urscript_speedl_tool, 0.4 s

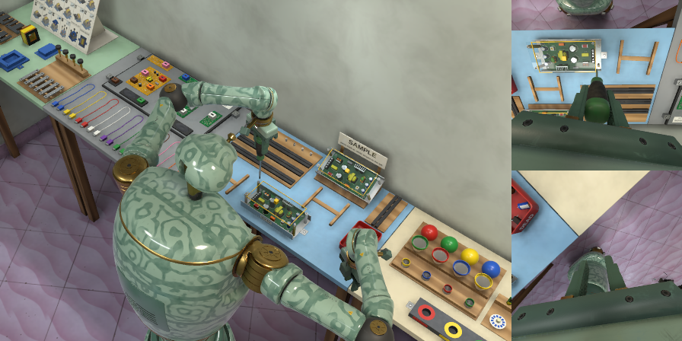R 323 1481 882, 1 100 1, 39 0 -92, 28. L 52 1362 1322, 1 100 -1, -59 1 80, 29. Base. Camera 1602, 2 75 67, 100 -2 0

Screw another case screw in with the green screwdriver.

speedl(in_tool([0.000, 0.000, 0.000, 0.00, 0.00, 0.00]), a=5) # right
rq_move(189) # right
speedl(in_tool([0.012, -0.093, -0.011, -0.01, -0.01, -2.10]), a=5) # left
rq_move(211) # left
set_base([0.000, 0.000, 0.000])
